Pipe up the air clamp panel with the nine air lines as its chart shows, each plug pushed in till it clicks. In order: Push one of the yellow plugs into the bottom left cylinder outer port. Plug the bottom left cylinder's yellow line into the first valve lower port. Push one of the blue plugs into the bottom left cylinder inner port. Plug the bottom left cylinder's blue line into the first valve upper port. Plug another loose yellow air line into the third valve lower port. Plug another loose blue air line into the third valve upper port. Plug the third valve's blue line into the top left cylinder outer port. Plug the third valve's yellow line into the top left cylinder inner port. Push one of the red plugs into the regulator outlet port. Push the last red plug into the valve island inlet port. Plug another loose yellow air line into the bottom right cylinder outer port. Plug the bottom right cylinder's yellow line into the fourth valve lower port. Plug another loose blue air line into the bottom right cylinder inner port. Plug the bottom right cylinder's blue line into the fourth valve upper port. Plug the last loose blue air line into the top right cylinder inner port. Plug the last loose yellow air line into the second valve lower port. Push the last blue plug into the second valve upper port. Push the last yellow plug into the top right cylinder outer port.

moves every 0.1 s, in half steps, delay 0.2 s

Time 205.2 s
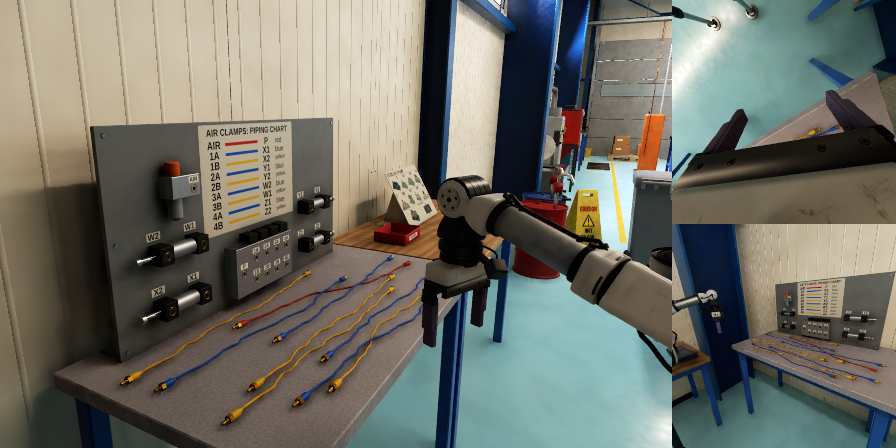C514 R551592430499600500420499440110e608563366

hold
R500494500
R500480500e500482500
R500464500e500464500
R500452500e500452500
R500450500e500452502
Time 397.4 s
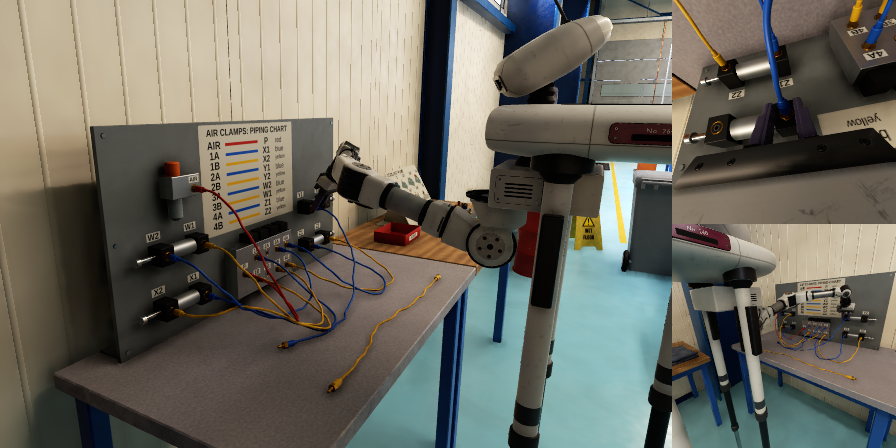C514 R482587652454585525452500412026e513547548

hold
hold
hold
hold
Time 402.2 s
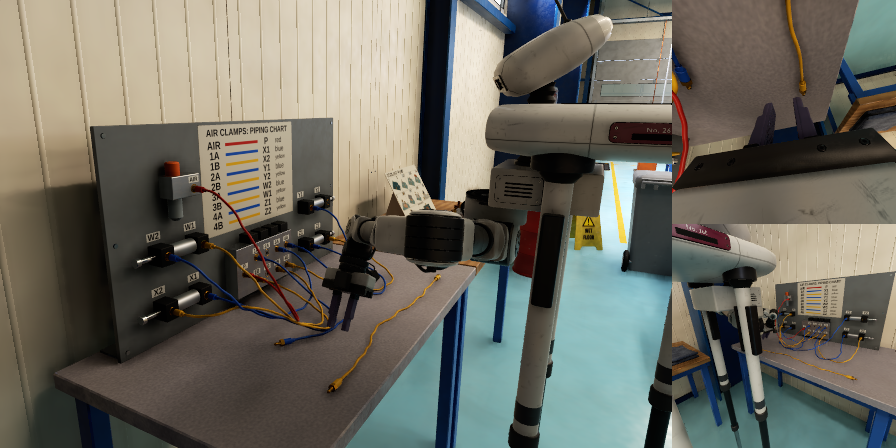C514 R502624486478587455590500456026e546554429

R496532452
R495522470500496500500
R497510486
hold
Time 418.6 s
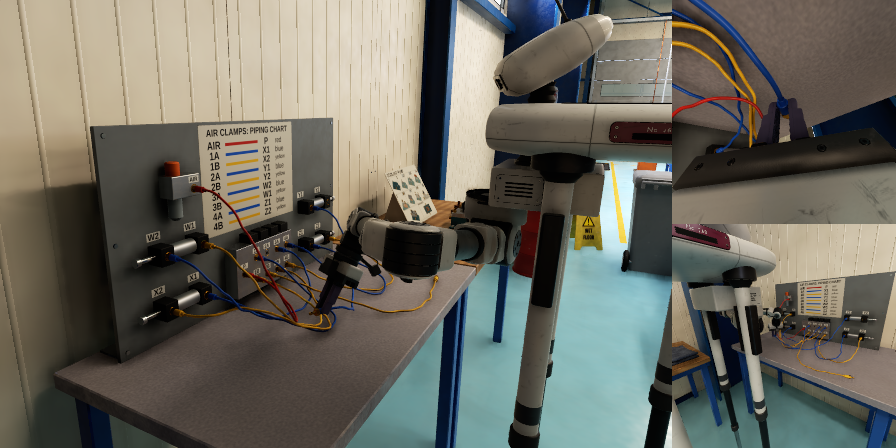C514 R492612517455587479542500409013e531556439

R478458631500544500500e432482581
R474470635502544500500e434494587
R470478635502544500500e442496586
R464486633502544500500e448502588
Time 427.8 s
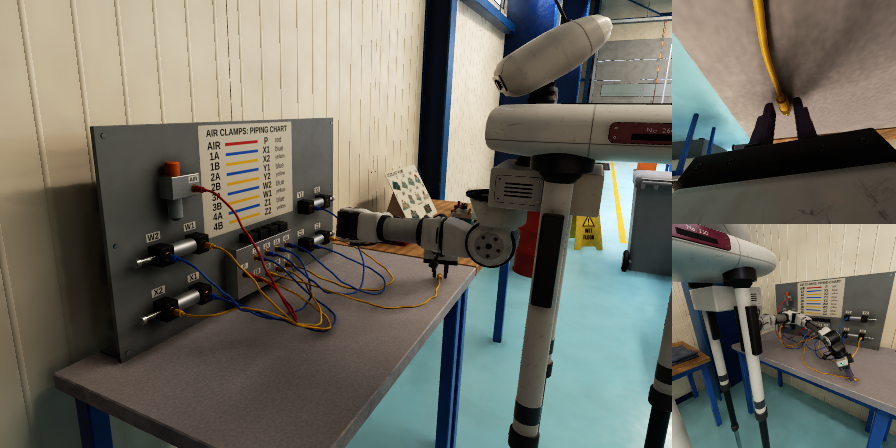C514 R591642634512587548403500524025e512576553

hold
hold
R500502500
hold
hold
R500502500500500500474
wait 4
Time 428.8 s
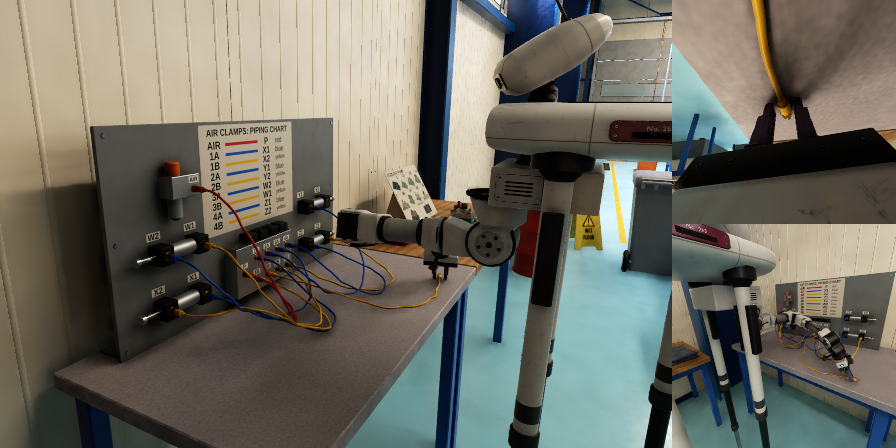C514 R591643634513587549403500524025e512577553

hold
hold
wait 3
R498494502
R498482502
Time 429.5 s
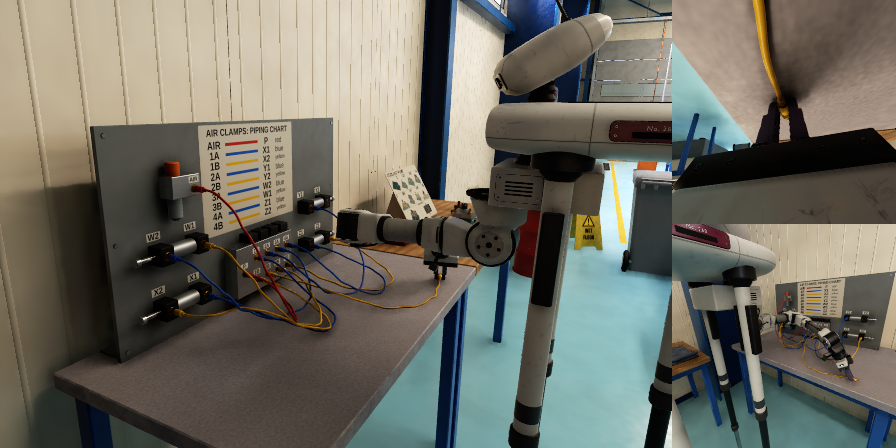C514 R591643634513586549403500524013e512577553

R494462504500492500500
R486446507500484500500e498468502
R467430515500474502500
R449420522500468502500
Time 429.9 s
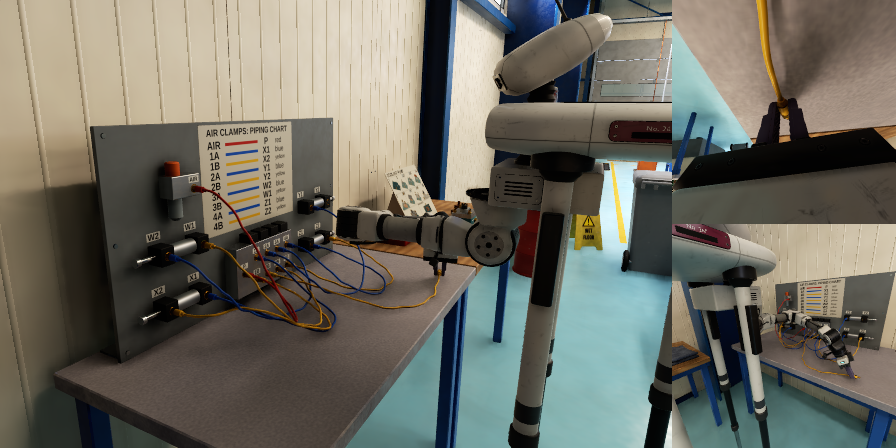C514 R589636635510587549402500519013e512574553

R429412529500462500500e495448486
R416410534500460500500e497448486
R414406532500458500500e499446486
R419402528500458500500e502446490
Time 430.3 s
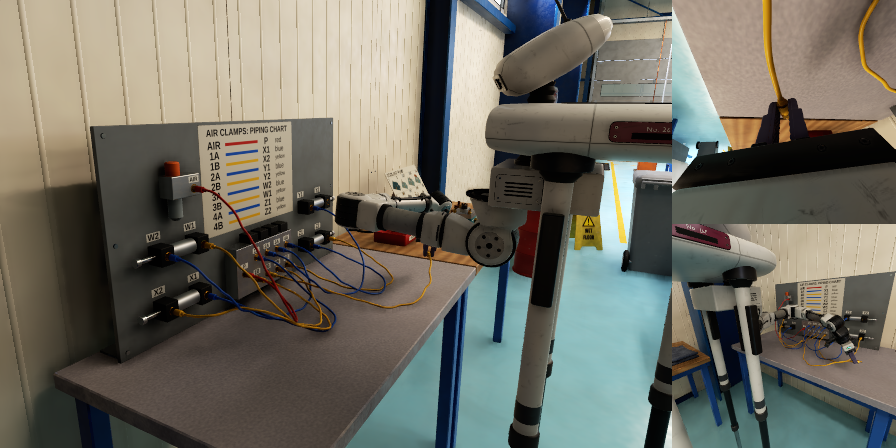C514 R574616641495587549400500490013e511564551

R417404528502456502500e506444492
R412408532500456502500e510452498
R406420538500458500500e514460505
R400432544500458500500e516466511
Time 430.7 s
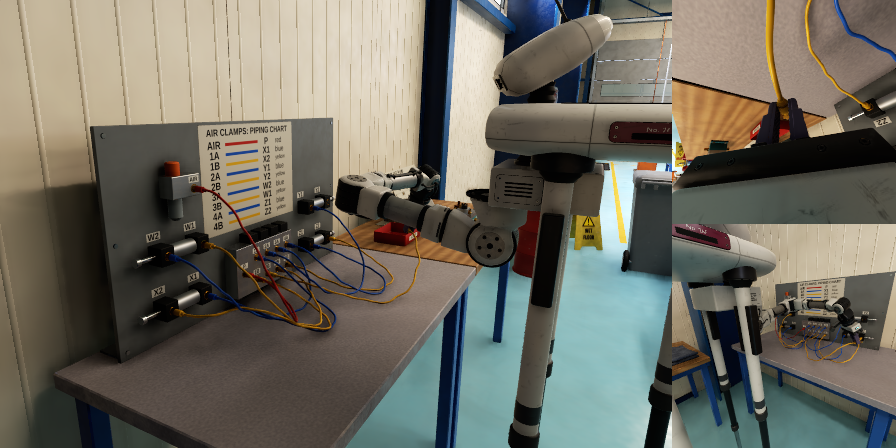C514 R558599646482587546407500464013e512553549

R394444549502458502500e519474519
R392452551500458502500e523482527
R389462555500458502500e528486535
R387470555502458502500e534490546
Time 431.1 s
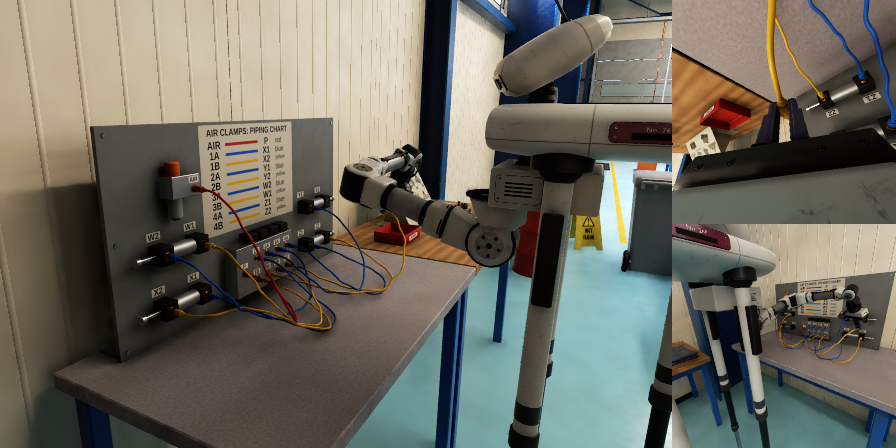C514 R537587656470587539421500438013e516548553

R389480555502460502500e538498550
R394492553502462502500e544506556
R410506546502468502500e542514554
R430518537502476504500e536522548
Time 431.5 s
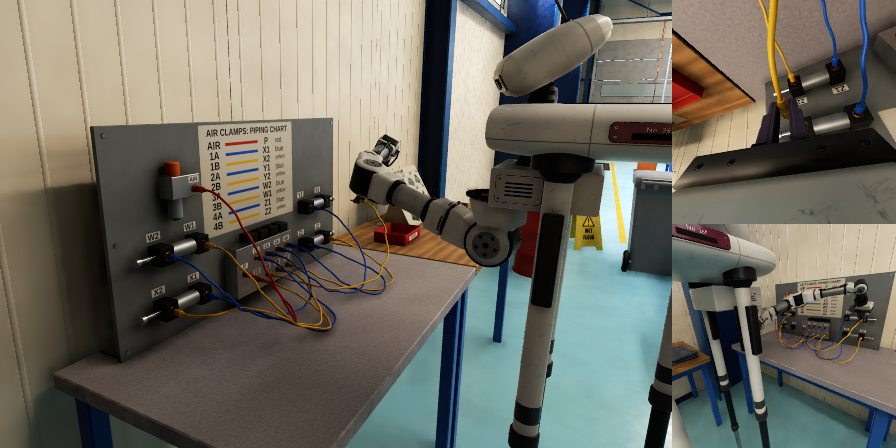C514 R515583667460587528442500418013e524547563

R455522524500488502500e525518531
R473520515500496502500
R488512507
hold
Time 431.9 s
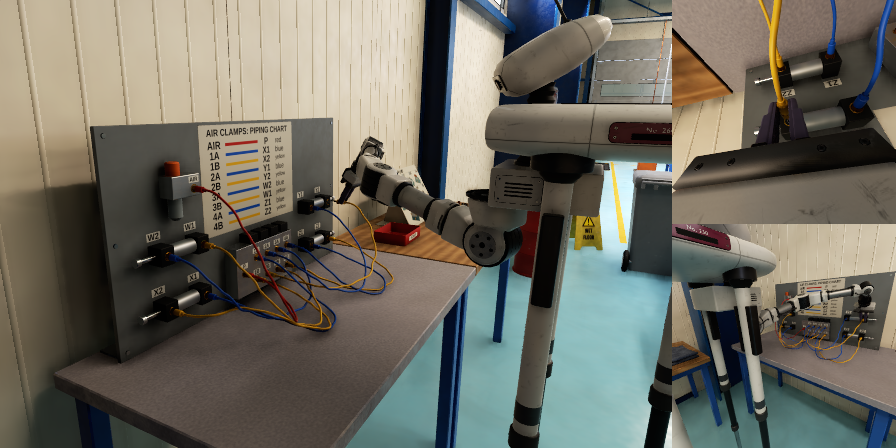C514 R504586673457587524452500412013e530550570

hold
R500502500
hold
hold
hold
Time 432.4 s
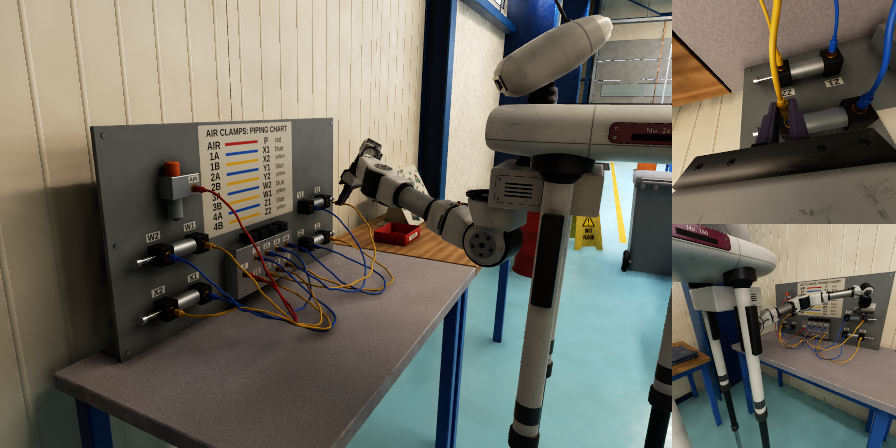C514 R503587673456587524452500412013e530551570

R494500504
R486500509
R479500513
R477500515
R475500513
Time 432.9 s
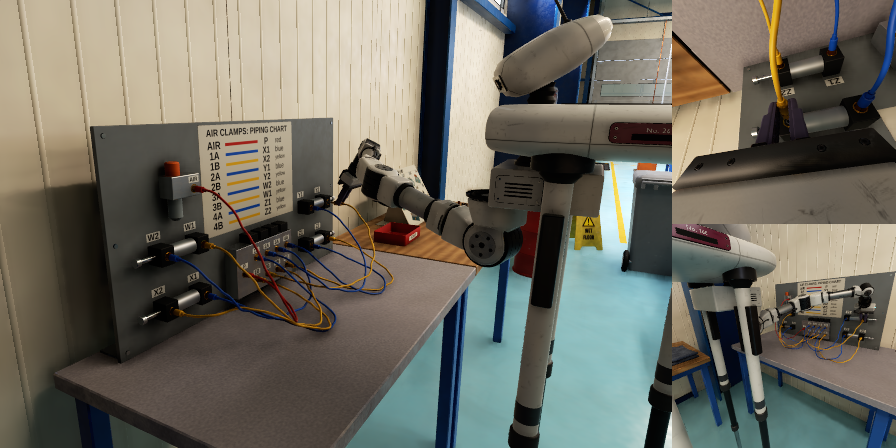C514 R501587675457587524452500412013e532552572

R479500511502500502500
R477502513
R479502511502500504500
R481502511
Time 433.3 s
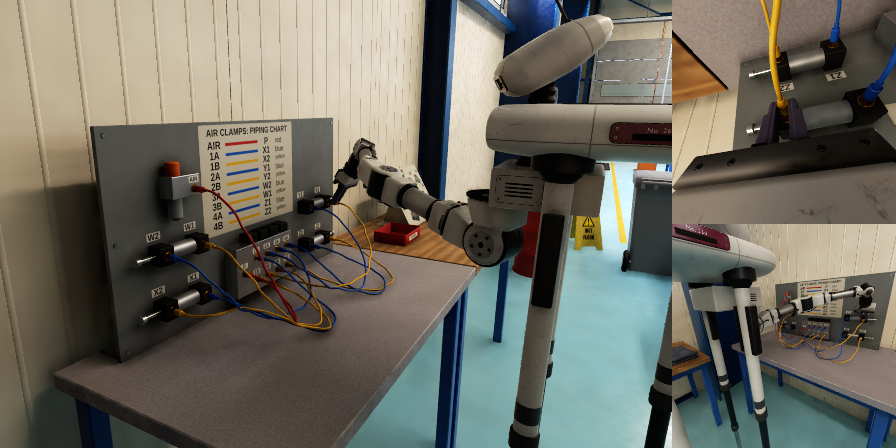C514 R497587677456587524452500412013e535553575

R479502513504502506500
R486502509
hold
hold
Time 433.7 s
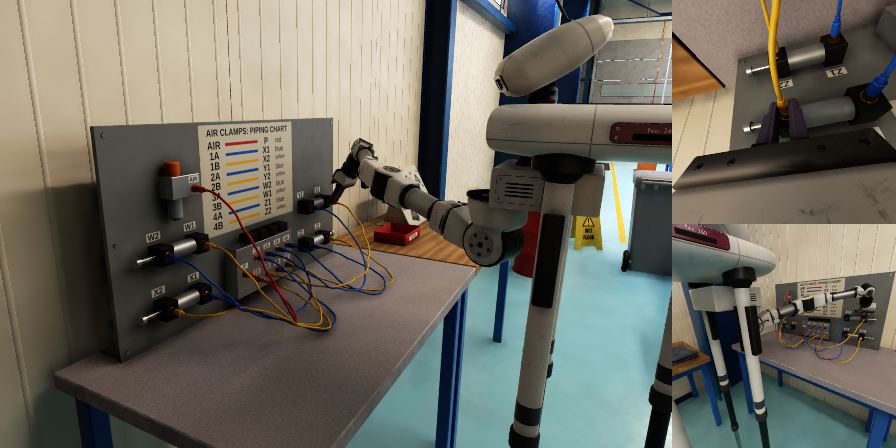C514 R496587677456587523452499412013e536553577

R492502506
R498502502
R500502500
R502502498
hold
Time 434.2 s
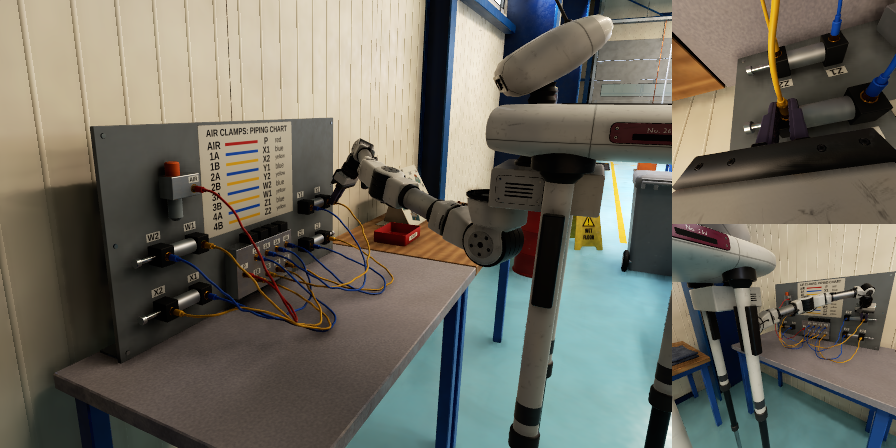C514 R496587677455586525452500412013e534553575

hold
R500500500
hold
hold
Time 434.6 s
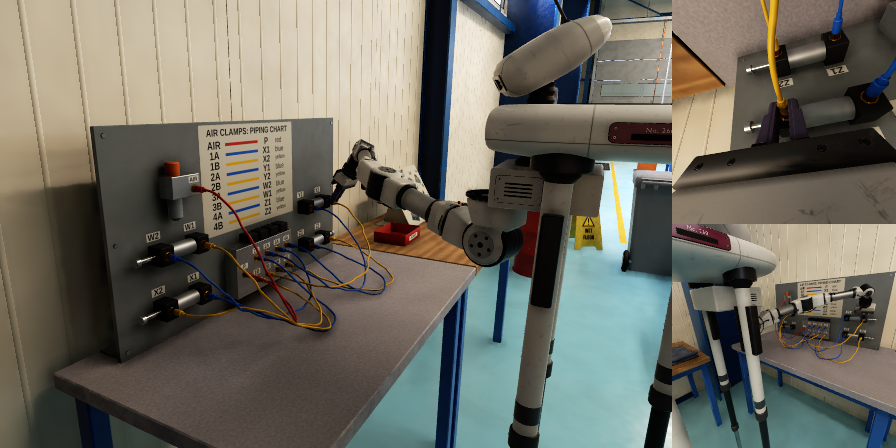C514 R496587677454585525452500412013e534553574

hold
R500500500
hold
hold
hold
R500500500500500500513
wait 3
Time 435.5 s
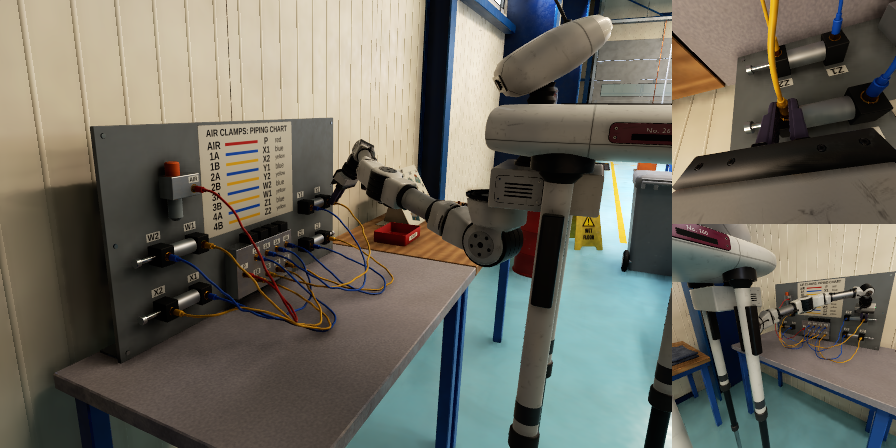C514 R496587677455585525452500412022e534553575

hold
hold
R508492496
R519484489
R533468475502500502500
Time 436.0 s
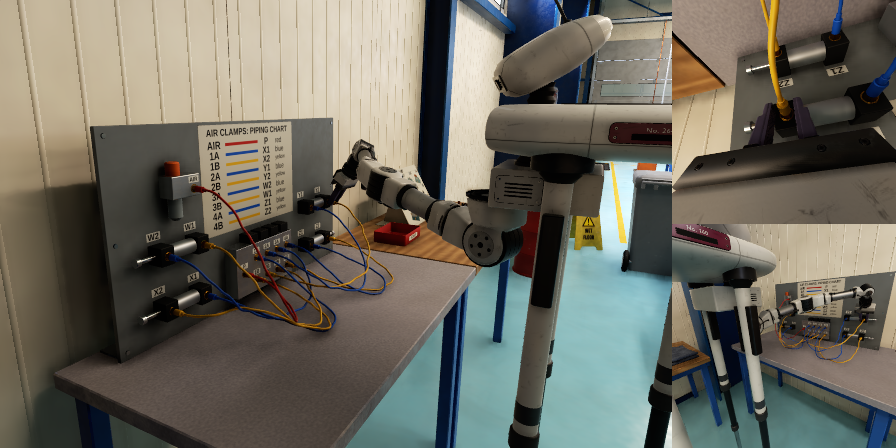C514 R497587677454585525452500412026e534553574

R544456460502498504500
R557452438504500506500
R566458417506500508500e445456422
R567470399506500508500e446456412
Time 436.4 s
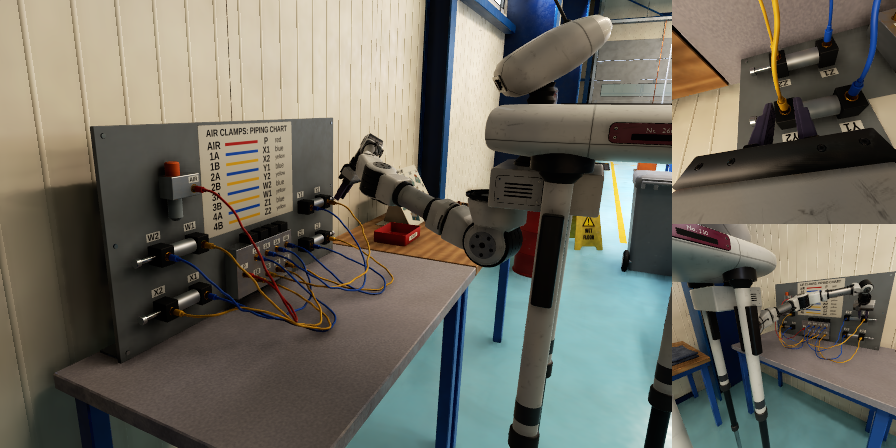C514 R505579669452583527452500412026e526547566

R567480391504498508500e456460414
R565484391504498510500e465466420
R567484391504500510500e473468427
R567484393504500508500e481470435
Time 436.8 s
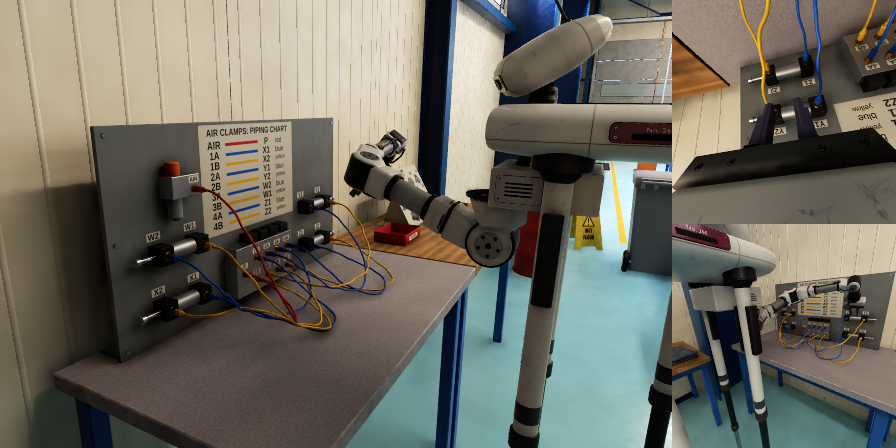C514 R519573648445578530452500412026e517539548

R569486399504498508500e490470448
R566492419504498508500e500474466
R561494441502500506500e505480484
R548498464e506488498
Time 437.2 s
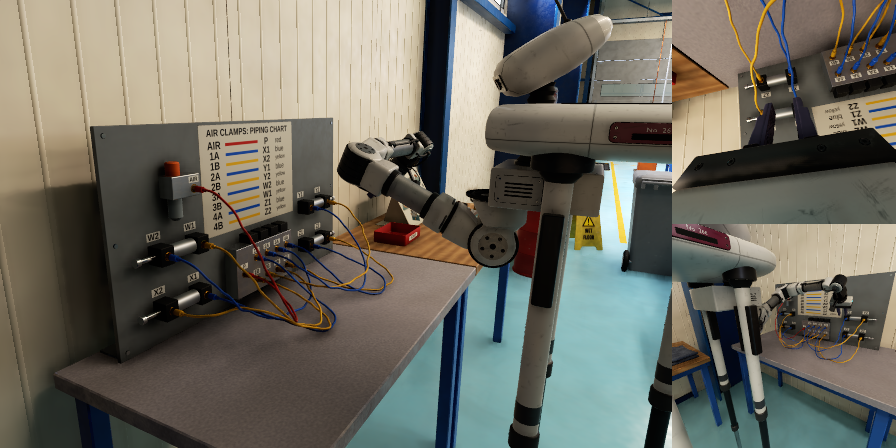C514 R534571626439572533452500412026e514533537

R531500479500498500500
R516500491
hold
hold
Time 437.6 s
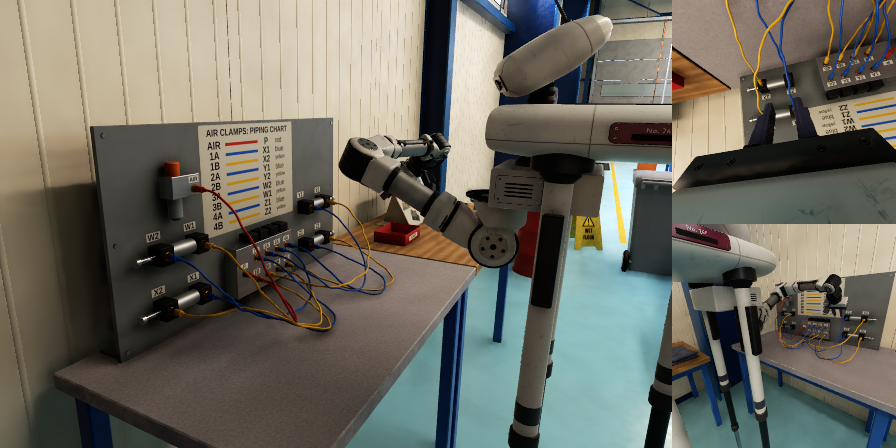C514 R540570622439572533453501412026e515531537

R500500500
hold
hold
hold
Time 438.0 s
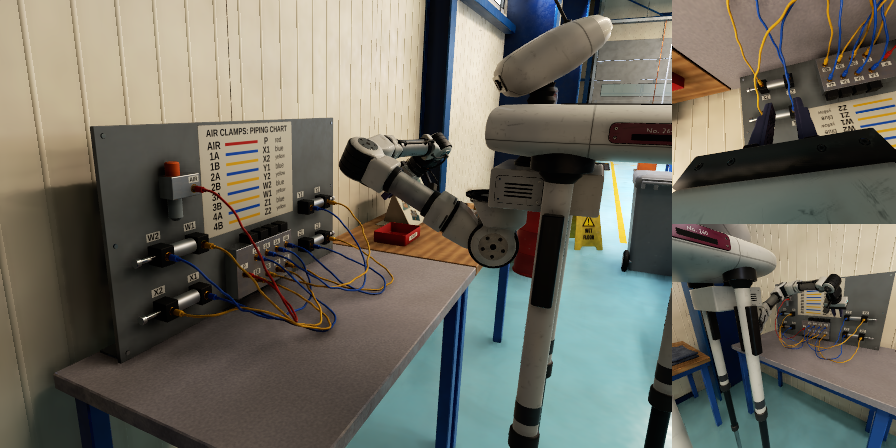C514 R540570622439572533453500412026e515531537

hold
hold
hold
hold
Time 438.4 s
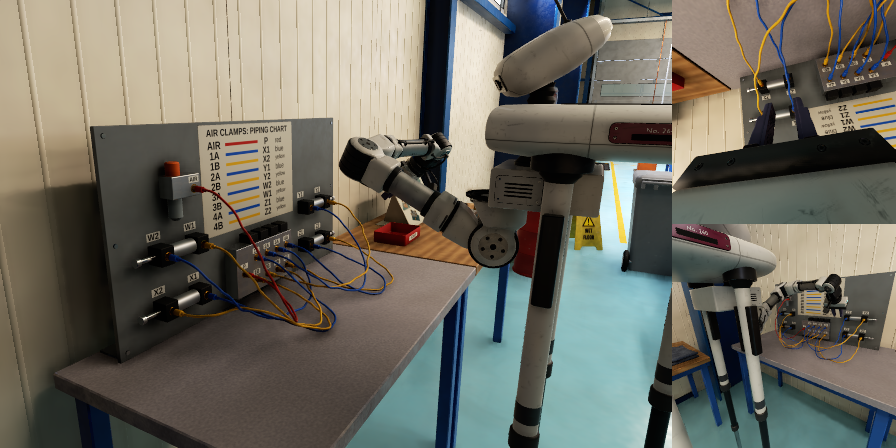C514 R540570622439572533453500412026e515531537

done
